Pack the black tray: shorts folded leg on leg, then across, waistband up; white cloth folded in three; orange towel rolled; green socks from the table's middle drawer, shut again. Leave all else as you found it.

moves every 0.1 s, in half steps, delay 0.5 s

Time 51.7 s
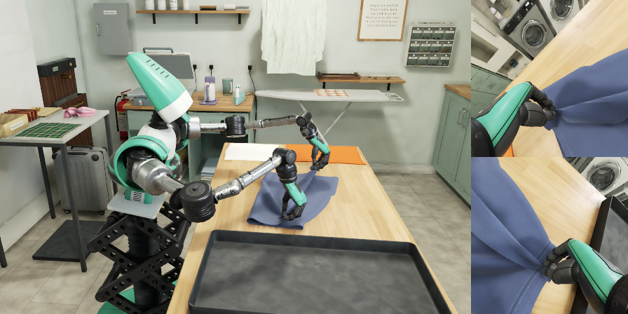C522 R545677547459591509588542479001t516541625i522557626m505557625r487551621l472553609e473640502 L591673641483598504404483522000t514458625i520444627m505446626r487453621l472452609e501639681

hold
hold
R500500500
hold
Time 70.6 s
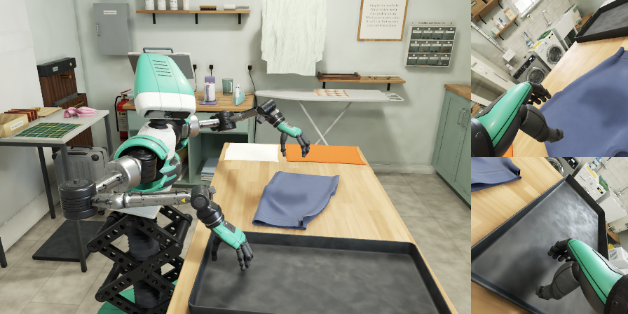C522 R495680486486599501599514491071t515504624i521590625m504590626r488590622l472590609e393629486 L562650625516598492415518549071t515496625i521410625m504411625r488410622l472408608e490640706

R481500501
R481500501
R484500500
R488498501
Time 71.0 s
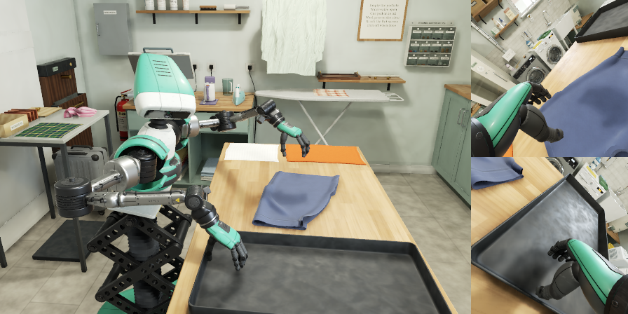C522 R491680487486599501599514491071t515504624i521590625m504590626r488590622l472590609e389629487 L562650625516598492415518549071t515496625i521410625m504411625r488410622l472408608e490640706

Rt500498500
R497500501
hold
hold
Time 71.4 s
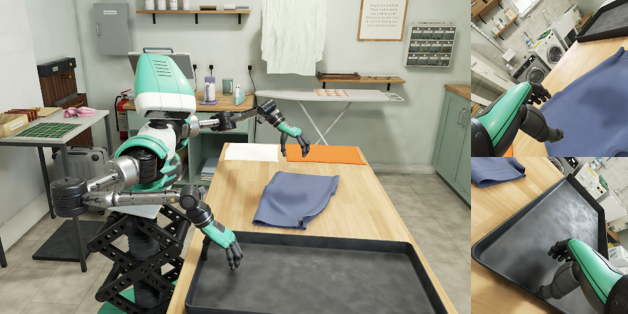C522 R487680487486599501599514491069t515505624i521590625m504590626r488590622l472590609e386629489 L562650625516598492415518549071t515496625i521410625m504411625r488410622l472408608e490640706

R496498500t500497500
R491498500
R487498502
R485500503
R483500502t500498499
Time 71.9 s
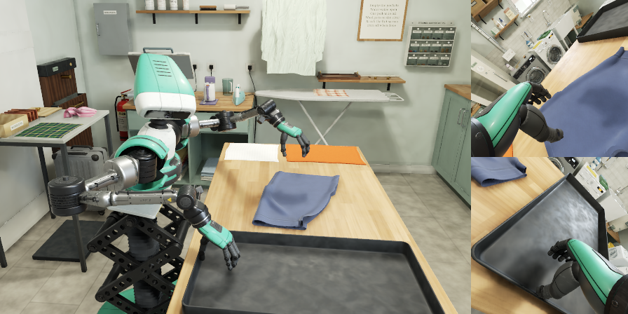C522 R486680487486599501599514491070t515505625i521590625m504590626r488590622l472590609e385629489 L562650625516598492415518549071t515496625i521410625m504411625r488410622l472408608e490640706

R483500502
R487498502
R490498502
hold
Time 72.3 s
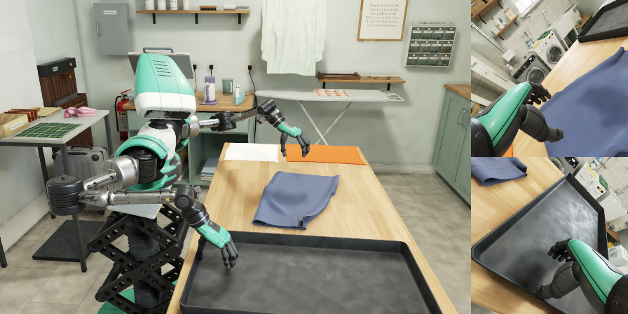C522 R484680487486599501599514491071t515504625i521590625m504590626r488590622l472590609e383629491 L562650625516598492415518549071t515496625i521410625m504411625r488410622l472408608e490640706

hold
R500500500
hold
hold
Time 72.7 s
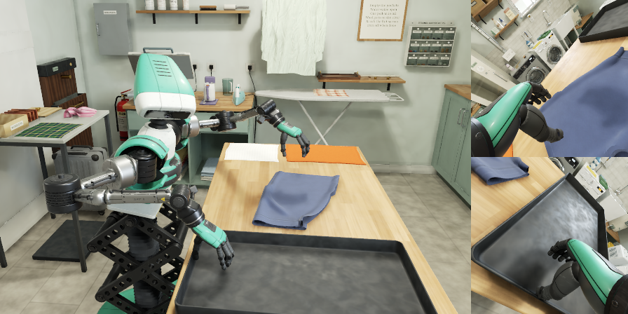C522 R482680488486599501599514491071t515504624i521590625m504590626r488590622l472590609e380629492 L562650625516598492415518549071t515496625i521410625m504411625r488410622l472408608e490640706

R512486499
R523470499
R534448504499492497500t500500501 L500502500501506503500
R535436512501484494500t500501501 L500504500501514503500
R533430527500476491500 L502508501501520503500
R530434541500474491500e532512483 L501512503503522504500
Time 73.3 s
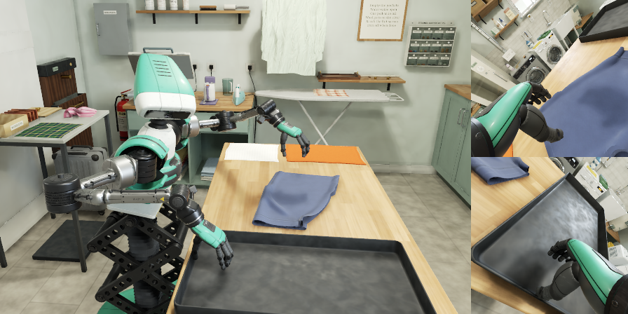C522 R482679488486599501599514491072t515503624i521590625m504590626r488590622l472590609e381629492 L562650625516598492415518549071t515496625i521410625m504411625r488410622l472408608e490640706

R531454548499472493500t500501500 L500512500504524505500
R532478546501472494500 L500512500503524504500
R533494545502470496500 L501510498504524502500
R532498546502470496500 L500510500504524502500
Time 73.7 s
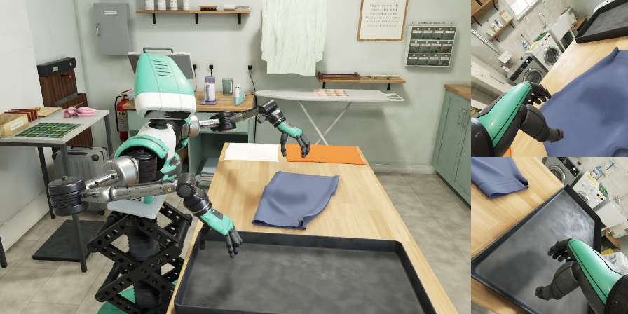C522 R488669489489599501599511498072t515503625i521590625m504590626r488590622l472590609e386629489 L562651624514599491418517554071t515496625i521410625m504411625r488410622l472408608e490640706

R533500549501470498500 L501508498505524503500
R534502550501472498500 L500510500505524503500
R535502553502472496500 L499510497505524503500
R535502553502472496500 L499510497504524502500
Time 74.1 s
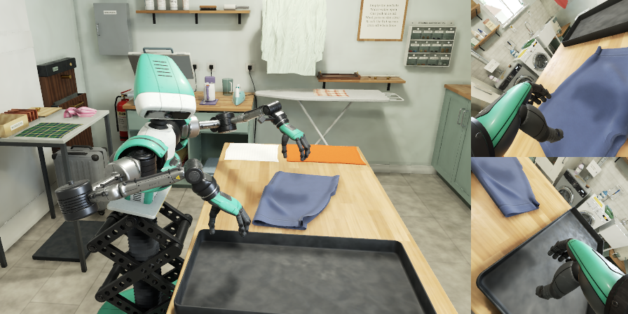C522 R496661499494600499598506521070t515504625i521590625m504590626r488590622l472590609e394631485 L562654625510599491429513569071t515496625i521410625m504411625r488410622l472408608e490642705

R534502555502470496500 L497508496504524502500
R533502556501470498500 L497508496505524503500
R533504561501470498500 L497508496505524503500
R533504561501472498500 L499508497504524502500
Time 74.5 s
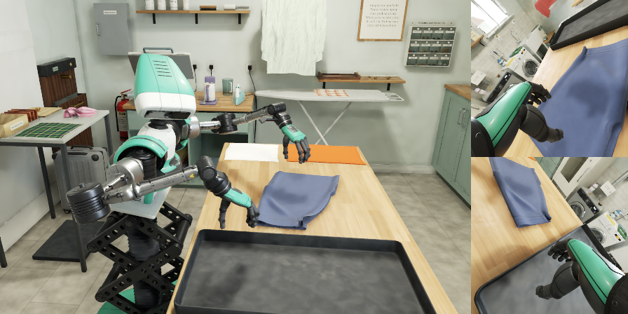C522 R502662508495600498592505538070t515504625i521590625m504590626r488590622l472590609e401631482 L561656624507600493440509579071t515496625i521410625m504411625r488410622l472408608e491642703

R534506564502472496500 L497508496504524502500e508496486
R535506566502472496500 L498508495504524505500e509492482
R535508566502470496500 L497506494505524503500
R533510565501472498500 L497508494505524503500
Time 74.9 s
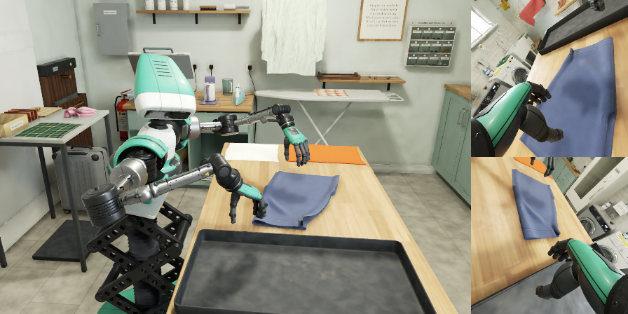C522 R509662521497600498581503559070t515504625i521590625m504590626r488590622l472590609e416632480 L561658624504600496456505590071t515496625i521410625m504411625r488410622l472408608e493643699

R527508555501478498500 L497504496504520502500
R519506542501484498500 L499502497502514501500
R509502521 L498500499
hold
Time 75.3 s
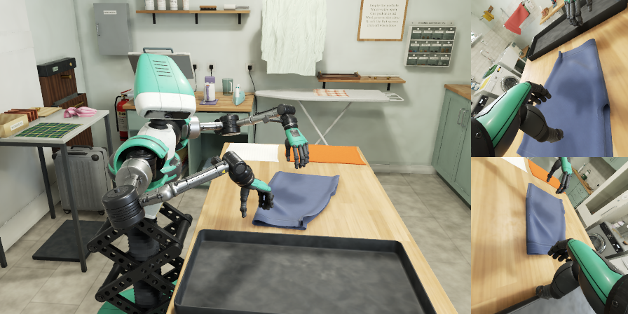C522 R516664534499600499567501574070t515504625i521590625m504590626r488590622l472590609e429633480 L560660623501600498472502596071t515496625i521410625m504411625r488410622l472408608e496642696

hold
hold
hold
E508500
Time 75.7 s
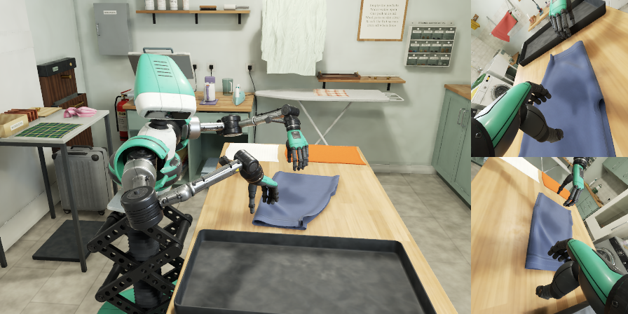C522 R521665543500600499558500582070t515504625i521590625m504590626r488590622l472590609e438635482 L560660622500600500483500598071t515496625i521410625m504411625r488410622l472408608e497641693

E530500
E563500
E598500
E625500
E638500
